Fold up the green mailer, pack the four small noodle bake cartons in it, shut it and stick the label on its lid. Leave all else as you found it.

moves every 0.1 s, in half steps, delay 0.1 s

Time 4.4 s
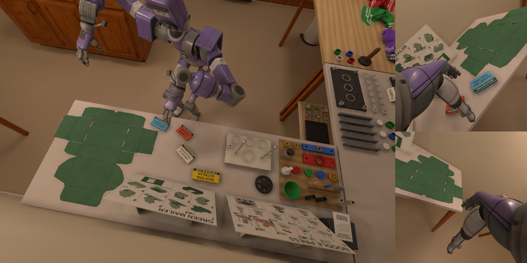C566 R368699450500600500449500414096t515488623i521606624m504606625r487607622e381658547 L473721379500600500551500586096t515512623i521394624m504394625r488393622e555703393

hold
R500496500 L500496500
R500484502e498490500 L500484500e492502500
R500468502e496478503 L500468500e488496502
R500456500498500500500e498464502 L500456502e486484503
R500448500e502456500 L500446500498500500500e484476501
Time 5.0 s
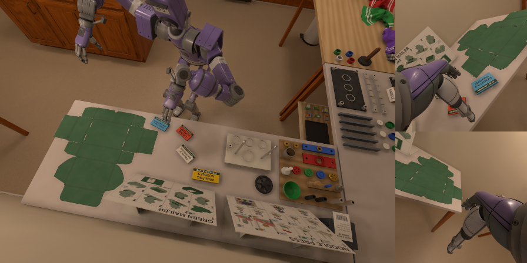C566 R368694451500600500449500414096t515488623i521606624m504606625r487607622e381656547 L473717379500600500551500586096t515512623i521394624m504394625r488393622e554703393

R500446500e504454499 L500448500e486474501
R500454500e502456500 L500454500e488472502
R500456500e502458500 L500456500e491470504
R500456500e502458500 L500456500e493468503
R500458500e502456500 L500458500e493468503
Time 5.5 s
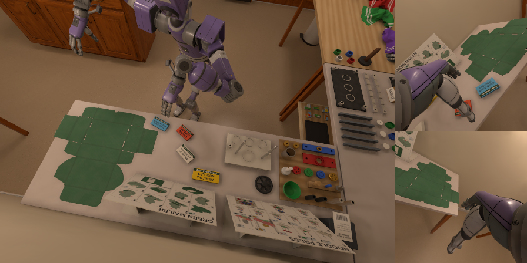C566 R368681451500600499449499414096t515488623i521606624m504606625r487607622e382644547 L473703379499600499551501586096t515512623i521394624m504394625r488393622e551696394

R500458500e502456500 L500460500e493468503
R500460500e502458500 L500460500e493470503
R500458500e502456500 L500458500e493470503
R500462500e502456500 L500462500e491472506
R500470498e500458500 L500470498e495476507
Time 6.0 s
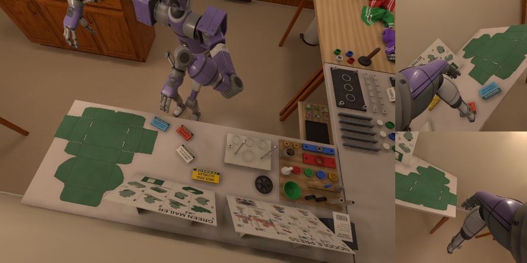C566 R368670451500600499449499414096t515488623i521606624m504606625r487607622e382633547 L473692379499600499551501586096t515512623i521394624m504394625r488393622e549687395

R500484498e498470498 L500484498502500500500e496488509
R500498498502500500500e497490496 Le495502505
Re498500498 L498502500
hold
hold
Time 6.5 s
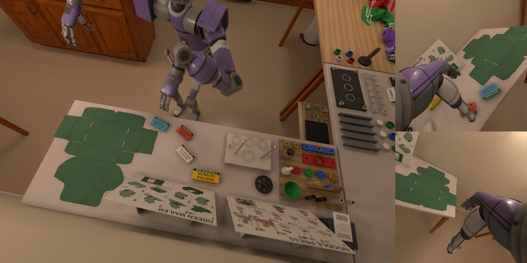C566 R368668450500600500449500414096t515488623i521606624m504606625r487607622e382627546 L473690379500600500551500586096t515512623i521394624m504394625r488393622e548685396

hold
hold
B501497501
B502494503
B503490505
B504487507
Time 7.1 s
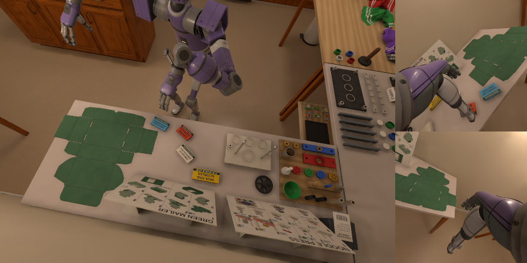C566 R367667450500600500449500414096t515488623i521606624m504606625r487607622e381627546 L473690379500600500551500586096t515512623i521394624m504394625r488393622e547685396

B504483509
B505480510
B506478511
B508475513
L500500500 B508472515
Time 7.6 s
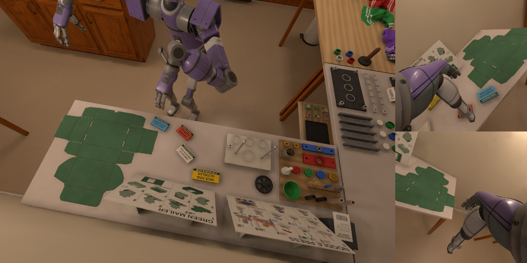C566 R359667448500600500453500412096t515488623i521606624m504606625r487607622e370627545 L467689381500600500547500588096t515512623i521394624m504394625r488393622e541685401

B509469516
B510467517
B510466518
B510464519
B511463519
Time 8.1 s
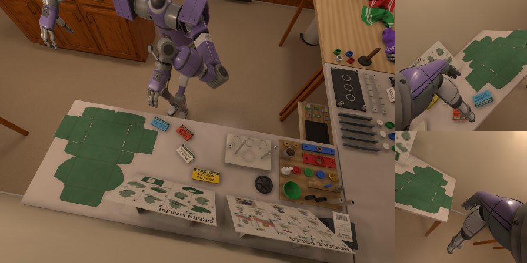C566 R346667444500600500458500409096t515488623i521606624m504606625r487607622e352627542 L458690384500600500542500591096t515512623i521394624m504394625r488393622e531685408

B512462519
B512460520
B512459521
B512459522
B512460521
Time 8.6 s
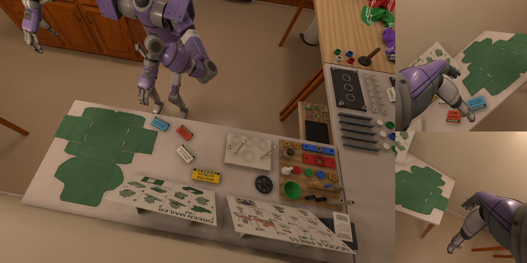C566 R330667438500600500465500406096t515488623i521606624m504606625r487607622e329627536 L446690386500600500535500594096t515512623i521394624m504394625r488393622e518685415

B512461520
B512460521
B511462520
B510463519
B510465518
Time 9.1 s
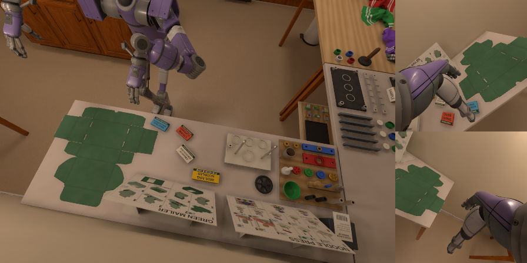C566 R314667431500600500472500404096t515488623i521606624m504606625r487607622e306627528 L434689388500600500528500596096t515512623i521394624m504394625r488393622e504685422

B510466518
B510468517
B509470515
B508473513
B507476512
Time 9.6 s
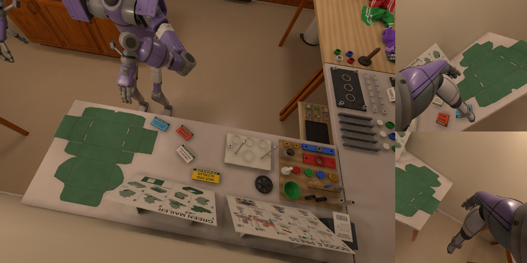C566 R302667424500600500478500402096t515488623i521606624m504606625r487607622e288627521 L425690388500600500522500598096t515512623i521394624m504394625r488393622e491685427

B506479511
B505482510
B504485508
B503488506
B502492504
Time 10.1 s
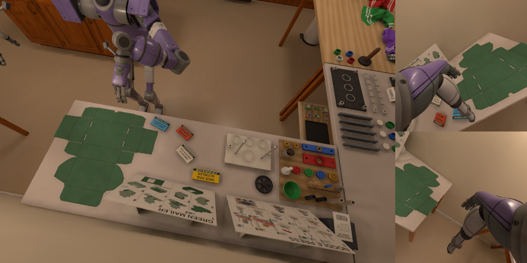C566 R296667420500600500481500402096t515488623i521606624m504606625r487607622e277627515 L419689389500600500519500598096t515512623i521394624m504394625r488393622e484685430

B501495503
hold
hold
hold
hold
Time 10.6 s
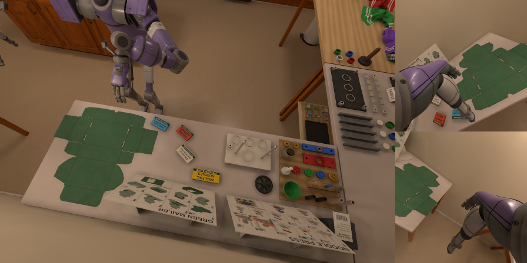C566 R295667419500600500482500402096t515488623i521606624m504606625r487607622e274627514 L418689389500600500518500598096t515512623i521394624m504394625r488393622e482685431

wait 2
R494502501
R484506503500502500500
R473510505498504498500
R463518507498504498500
R453526509498506498500e476556513
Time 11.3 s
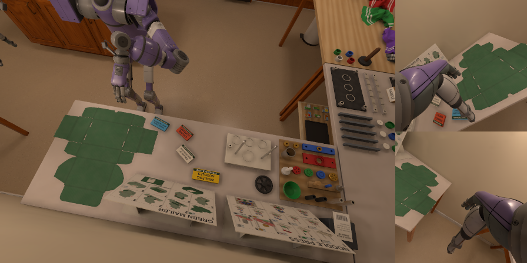C566 R292668420500600500481500402096t515488623i521606624m504606625r487607622e273630515 L419689389500600500518500598096t515512623i521394624m504394625r488393622e482685431

R447536508498506498500e472572512
R444546507497506496500e473582509
R448556506497506496500e477590507
R456568502499506496500e480602500
R467578496501504496500
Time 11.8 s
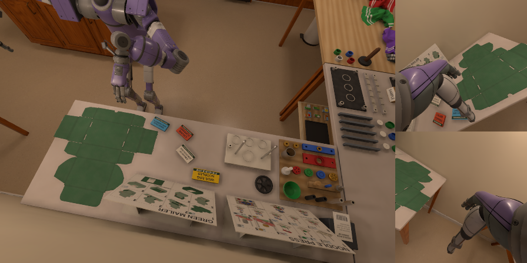C566 R279679422503600497476498403096t515488623i521606624m504606625r487607622e267649518 L418690389500600500518500598096t515512623i521394624m504394625r488393622e482685431

R479586486503500495500e492612479
R495590476503498495500e501612465
R514592469504494497500e510614457
R535586459504490497500e522614443
R552580451504488499500e530604433
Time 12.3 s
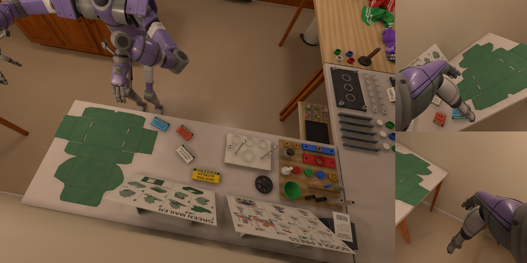C566 R275701417508600499476500403096t515488623i521606624m504606625r487607622e266679511 L418689389500600500518500598096t515512623i521394624m504394625r488393622e482685431

R569570444502486502500e539594425
R582558441502484502500e546584420
R588542440500482502500e551570419
R594532441499482504500e556560420
R596520447499482506500e559546423
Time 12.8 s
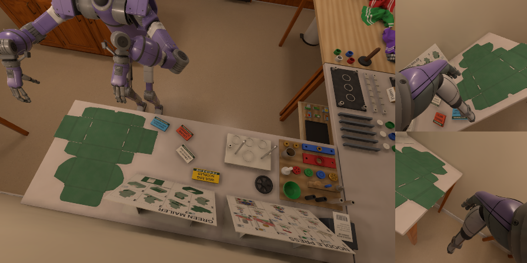C566 R293718403508600502489503401096t515488623i521606624m504606625r487607622e276702491 L418690389500600500518500598096t515512623i521394624m504394625r488393622e482685431

R591510454497482507500e556534430
R582502460497484505500e550524441
R575498467497486505500e545518449
R560494474497490505500e537512458
R543496481497492505500e527508472
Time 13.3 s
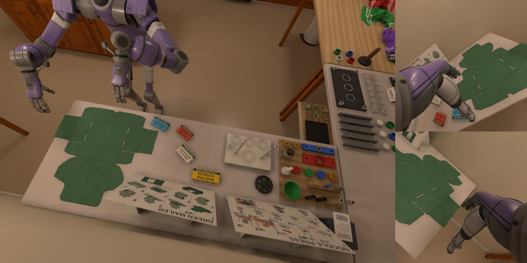C566 R316720391502600501504501400096t515488623i521606624m504606625r487607622e290711474 L418689389500600500518500598096t515512623i521394624m504394625r488393622e482685431

R526496489e517504482
Re509502492
R502500500
hold
R500500500500498500500
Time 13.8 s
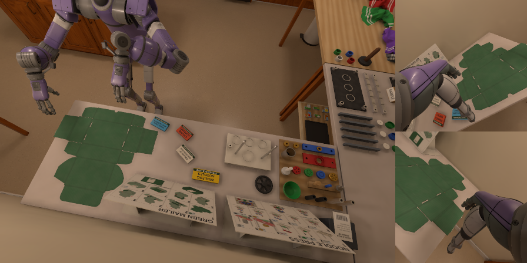C566 R322719389500600500508500400096t515488623i521606624m504606625r487607622e294712469 L418689389500600500518500598096t515512623i521394624m504394625r488393622e482685431

Rt500501500i500499500m500499500r500499500 L500502498t500499500i500501500m500501500r500501500
R506510468502502500500t500506501i500494501m500493500r500493500 L512526457502506500500t500494501i500506501m500507500r500507500e516494511
R517524421506506501500t500511501i500493501m500488500r500488500 L528562401506514499500t500489501i500507501m500512500r500512500e521500516
R525534397510506500500t500508501i500493501r500495500 L542586368508516498500t500492501i500507501m500505500r500506500
R523538400508506500500t500505500i500494500m500495500r500495500 L542592368506516499500t500495500i500506500m500505500r500505500
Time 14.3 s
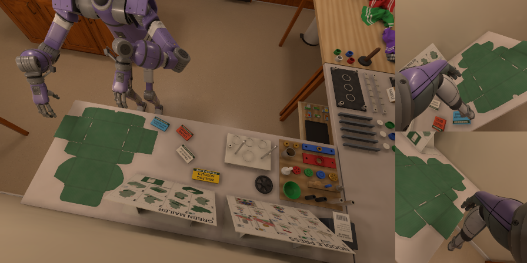C566 R324722381500600502507502400091t515494624i521600625m504600625r488600622e298711464 L421695380500600502523498597091t515506624i521400625m504400625r488400622e484684432

R518538415504504501500t500507501i500495501 L534590381504516497500t500494501i500504501m500502500
R515538430502504502500t500501500i500501500r500500499 L527586395502514498500t500499500i500499500m500501500r500501500
R510540445502504502500i500500499r500499500 L523584408502510498500i500501500m500501500r500501500
R504546458i500500499 L521586419502508498500i500501499m500501500
R499548472500500500500 L514582436500506500500
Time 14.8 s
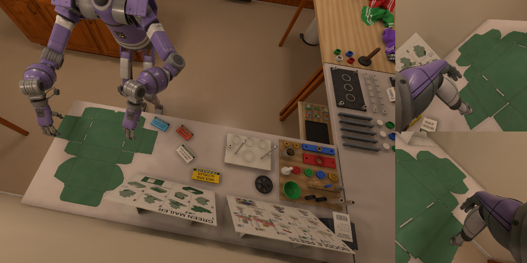C566 R328732361500600509503509400080t515500625i521595626m504595625r488596621e311704449 L430718350503600508535492593080t515500625i521404626m504404625r488404622e476690428

R497552482 L507580450500506500500
R500548490 L501580461
R499542494 L497580472
R499532496 L497572482
R500526500 L498556492
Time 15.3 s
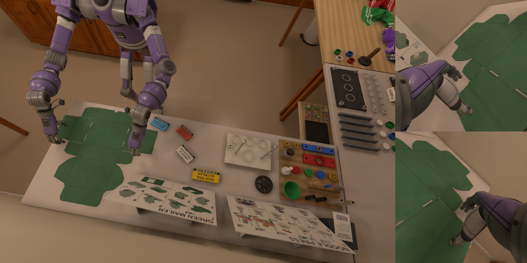C566 R328744356500600509503509400080t515499624i521595625m504595625r488595622e315706448 L431739337503600509538490592080t515501624i521406625m504405625r488405622e465694424

R502518500 L500536498
R500512500 L500524500
R500510502 L500514498
hold
hold
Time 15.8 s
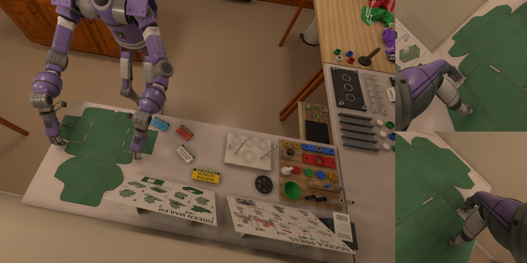C566 R328748356500600508503508400080t515499624i521595625m504594625r488595622e316707449 L431748336503600507538492592079t515501624i521406625m504407625r488405622e462697425

R471506510 L472508512m500498501
R443504519 L443506521m500497501
R425504531 L425504533
R430504540 L431504542
R451504550m499499501 L451506550
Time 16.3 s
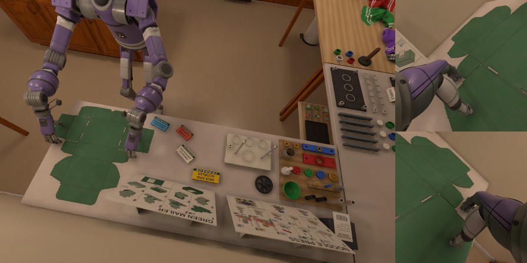C566 R321748358500600508503508400080t515499624i521595625m505595625r488595622e310708452 L424748338503600507538493592080t515501624i521406625m503406625r488405622e461699426

R471504559 L471506559
R489504567 L489506567
R498502576502502500500 L500506573504502499500m501502501
R507502578i500498501e464524564 L508506574e554508534
R511502579502502500500 L512506575504502499500i500500501m501504501
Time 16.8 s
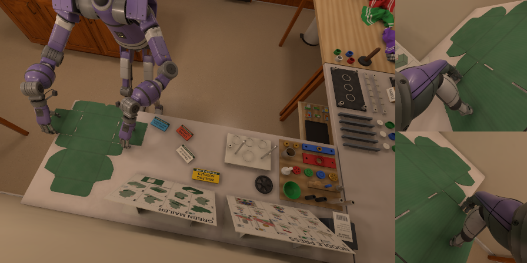C566 R312748374500600508502508400081t515499624i521596625m504594626r488595622e300715466 L415747354503600506538493592082t515501624i521405625m504402625r488405622e469704432

R515502577i500497501 L514506573
R516502574504502499500 L516506570504502499500m501505501
R517504568 L519506566i501503500m500504500
R517504558i501497500 L519506555506502499500m500504500
R514504540 L513506538
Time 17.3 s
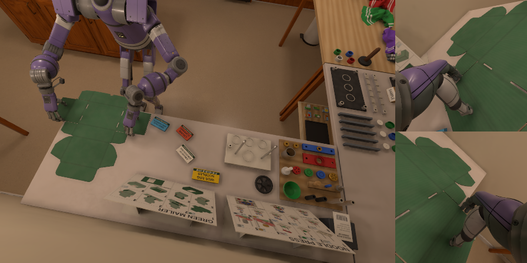C566 R316748393500600508501508400080t515499624i521595625m504594626r488595622e294719482 L419747371503600506540493592081t515501624i521404625m505405626r488405622e482705442

R509504527502502500500 L507506525i500502500
L503506516
Ri500497501 Lm499502500
hold
hold
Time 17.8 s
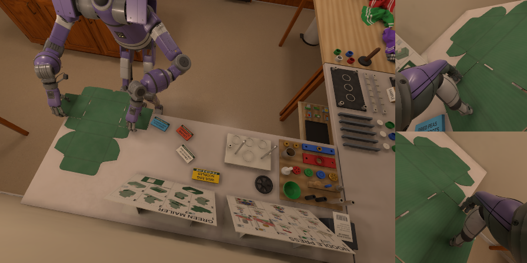C566 R318748399500600507499507400080t515499624i521595625m504594626r488595622e292721486 L421747377503600507540492591080t515501624i521406625m504406625r488405622e486705445

R498488490502496502500 L507490495502498500500i500501501
R498472480502494502500 L511476486502496500500
R506466487500488498500i500499500 L510470478498500502500m500499500
R520474506495480497500i500502499 L502476477495506507500i500499500
R542478529486466492500 L495478476485518517500i500499499m500498500
